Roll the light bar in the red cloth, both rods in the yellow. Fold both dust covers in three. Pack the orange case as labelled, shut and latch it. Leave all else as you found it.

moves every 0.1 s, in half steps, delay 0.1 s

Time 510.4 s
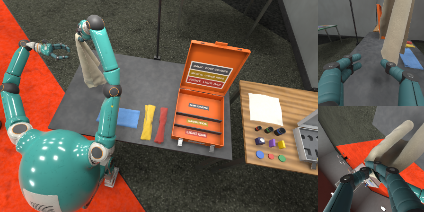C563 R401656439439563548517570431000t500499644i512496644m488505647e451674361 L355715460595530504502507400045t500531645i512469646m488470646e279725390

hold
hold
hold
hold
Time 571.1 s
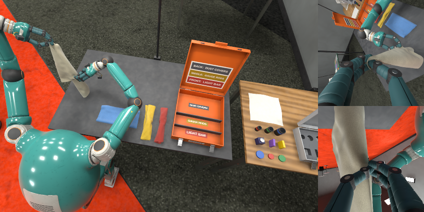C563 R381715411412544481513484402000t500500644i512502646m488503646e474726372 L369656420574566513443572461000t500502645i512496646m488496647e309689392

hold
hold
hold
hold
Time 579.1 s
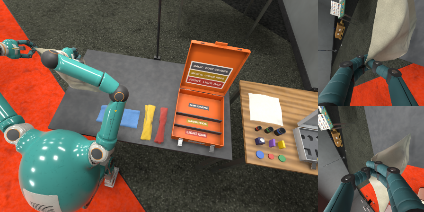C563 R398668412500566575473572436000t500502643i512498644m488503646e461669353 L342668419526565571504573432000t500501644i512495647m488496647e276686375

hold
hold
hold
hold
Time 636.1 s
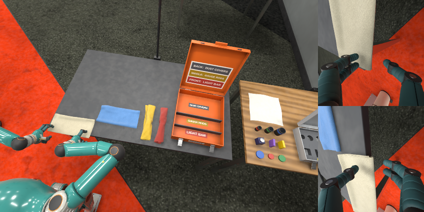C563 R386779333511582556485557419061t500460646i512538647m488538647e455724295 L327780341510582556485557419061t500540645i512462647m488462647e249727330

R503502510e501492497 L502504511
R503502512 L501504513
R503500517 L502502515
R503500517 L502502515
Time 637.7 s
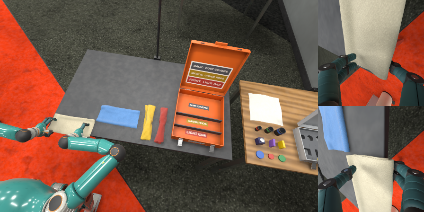C563 R388777343510582557485557419070t500457646i512544647m488544646e455722294 L329778351510582556485557419068t500543645i512458647m488458646e248724329

R501490502m500497500 L500486500
R499486503i500497500 L500484500
R499484503m500496500 L500484500
R501484502 L500484500
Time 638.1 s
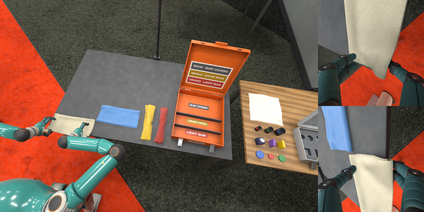C563 R388775343510582556485557419070t500457646i512544647m488544646e455721294 L329775351510582556485557419068t500543645i512458647m488458646e248723329

R501484502i500496500m500495500 L501484502
R499486503 L500488504
R500490504 L500490504
R501490506i500499500 L500490504
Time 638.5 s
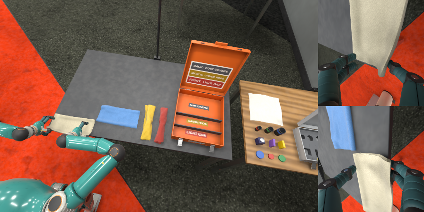C563 R388772343510582557485557419068t500457646i512541647m488542646e455719294 L329772351510582556485557419068t500543645i512458647m488458646e248721329

R502492503i500501500m500501500 L500490504
R501496502m500502500
hold
Ri500501500
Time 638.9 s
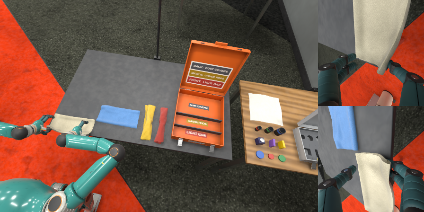C563 R388770344510582557485558420067t500457646i512541647m488540646e456718294 L329770352510582556485557419068t500543645i512458647m488458646e248720329

Rm500501500
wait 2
R498502501493500500500t500505500i500495500m500495500 L502504499496500500500t500495500i500505500m500505500
R499506503487500501500 L501506497488500500500
R499506503485500502500t500505500i500495500m500495500 L501506497487500501500t500495500i500505500m500505500
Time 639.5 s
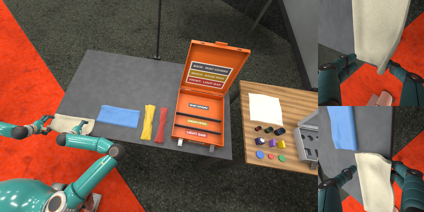C563 R388771344510584554485555418064t500459646i512540647m488540647e455718294 L329771352510583554485555418064t500541645i512460647m488460646e248720329

R497506499486500504500t500505500i500495500m500495500 L499508498487500501500t500495500i500505500m500505500
R499506498488500503500t500505500i500495500m500495500 L502508499485500502500t500495500i500505500m500505500
R499506498488500503500t500505500i500495500m500495500 L500506500486500504500t500495500i500505500m500505500
R500506500488500503500t500505500i500495500m500495500 L502506499488500503500t500495500i500505500m500505500
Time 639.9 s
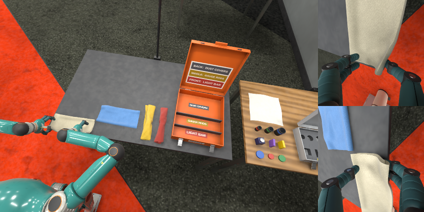C563 R388772344508589545484546413052t500465646i512534647m488534647e455718294 L329773351509589545484546413052t500535645i512466647m488466647e248721329

R499506498486500504500t500505500i500495500m500495500 L499506498487500501500t500495500i500505500m500505500
R499506498485500502500t500505500i500495500m500495500 L499506498487500501500t500495500i500505500m500505500
R499506498487500501500t500505500i500495500m500495500 L499506498488500503500t500495500i500505500m500505500
R501504497488500503500t500505500i500495500m500495500 L501506497486500504500t500495500i500505500m500505500
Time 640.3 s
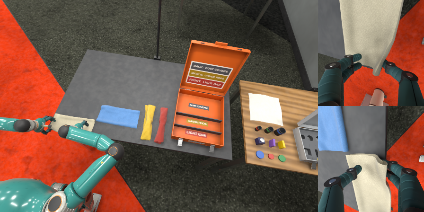C563 R388774344507593535483536408040t500471646i512528647m488528647e454719295 L329774351507593536484536408040t500529645i512472647m488472647e250721330

R501504497486500504500t500505500i500495500m500495500 L499504498485500502500t500495500i500505500m500505500
R501504497486500504500t500505500i500495500m500495500 L499504498487500501500t500495500i500505500m500505500
R498504497487500501500t500505500i500495500m500495500 L498506497488500503500t500495500i500505500m500505500
R498504497487500501500t500505500i500495500m500495500 L501504497488500503500t500495500i500505500m500505500
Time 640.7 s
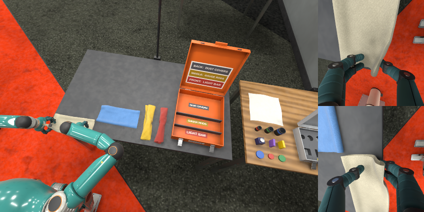C563 R388775343504596526483527405029t500476646i512523647m488523647e453719296 L328775350505596527483528405029t500523645i512477647m488477647e250721330

R499504498488500503500t500505500i500495500m500495500 L501504497487500501500t500495500i500505500m500505500
R501502497488500503500t500505500i500495500m500495500 L501504497485500502500t500495500i500505500m500505500
R500502496488500503500t500505500i500495500m500495500 L500504496486500504500t500495500i500505500m500505500
R500502496488500503500t500505500i500494500m500495500 L500502496489500502500t500495500i500505500m500505500
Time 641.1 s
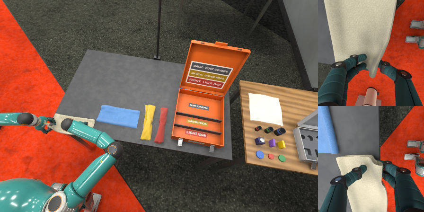C563 R388775342503598517482518403018t500482646i512517647m488517647e452720297 L329776349503599517483517403018t500517645i512483647m488483647e252722331

R500502496489500502500t500505500i500494500m500495500 L498500497491500501500t500495500i500505500m500505500
R500502496t500505500i500494500m500495500 L498500497t500495500i500506500m500505500
R500502496t500505500i500494500m500495500 L500502496t500495500i500506500m500505500
R500502496t500505500i500494500m500495500 L499502494t500495500i500506500m500505500
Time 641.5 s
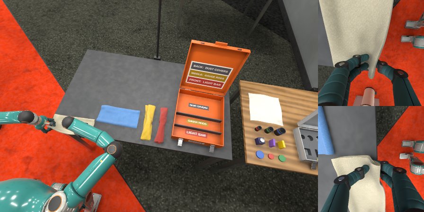C563 R387776341502599511482512402006t500488646i512510647m488512647e452720297 L328776348503599512482512402006t500512645i512489647m488488647e252722331

R500500496t500505500i500494500m500495500 L499500494t500495500i500506500m500506500
Rt500506500i500494500m500494500 Lt500494500i500506500m500506500
R499500498t500507499i500492499m500494499 Lt500496499i500507499m500507499
Rt500502498m500493499 L500502500m500504498
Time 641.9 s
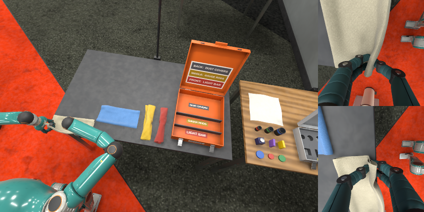C563 R387776340502599512482512402001t500490648i512508649m488509648e452720297 L328776347503599512483512402002t500510647i512492649m488490648e252722331

Ri500495498m500492499 Lt500485493i500513494m500513494
Rt500516493i500487494m500489495 Lt500474486i500520489m500520490
Rt500528486i500480489m500483490 Lt500467480i500526485m500526486
Rt500536479i500474485m500477486 Lt500468480
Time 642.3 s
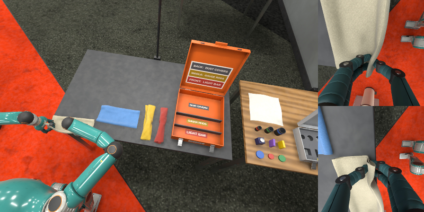C563 R387776340502599512482512402000t500489647i512505648m488507648e452720297 L328776347503599512483512402000t500509646i512493648m488491648e252722331

hold
Lt500469480
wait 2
R501484506506500499500 L501486506504500500500e502482499
R502470511511500498500 L503470512509500499500e502478499
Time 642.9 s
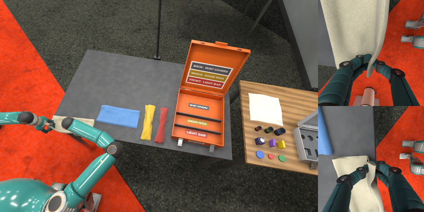C563 R387776340502599512482512402000t500490647i512506648m488507647e452720297 L328776347503599512483512402000t500509646i512493648m488491647e252722331

R501462513512498497500e500472496 L504462514513500499500e502478499
R501464513511498498500e499474498 L504462514512500500500
R502460515511500498500 L504460519511500498500
R503464517508500498500 L504462519508500498500
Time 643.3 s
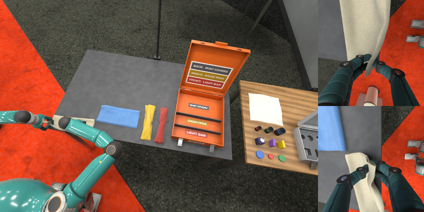C563 R388768343504598521483521404000t500490647i512505648m488507647e452715296 L329768351503598520483521404000t500508646i512493648m488491647e252717331

R504462519506500499500 L504460519508500498500
R503462517506500499500 L504462519506500499500
R501462518506500499500 L505462520507500500500
R502462520508500498500 L504462519507500500500
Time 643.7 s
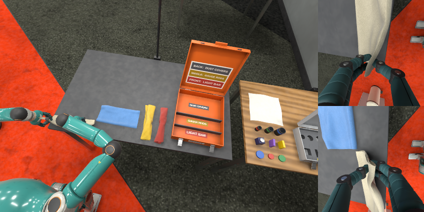C563 R388760347505597526483526405000t500490647i512505648m488507647e451712296 L330760355505597526483526405000t500508646i512493648m488491647e253714330

R504464519508500498500 L503464517506500499500
R502464515507500500500 L503462517506500499500
R502462515504500500500 L502462515506500499500
R502460515 L502462515
